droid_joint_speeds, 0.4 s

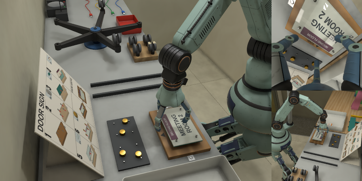R joints -44 21 104 -10 48 -73, 325 330 83, -1 0 -100, -54 84 0, 104, tips 0 -61 147, 52 30 147, -52 30 147. Torso joints 189. Base. Camera 330 965 724, 14 -76 -64, -98 -18 1

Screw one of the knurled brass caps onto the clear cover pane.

[-0.07, 0.52, -0.86, 0.02, 0.33, -0.45, 0.48, 0.000, 0.022, 0.000, -0.028, -0.018, 0.000, 0.028, -0.017, 0.000, 0.000, 0.000, 0.000, 0.000]
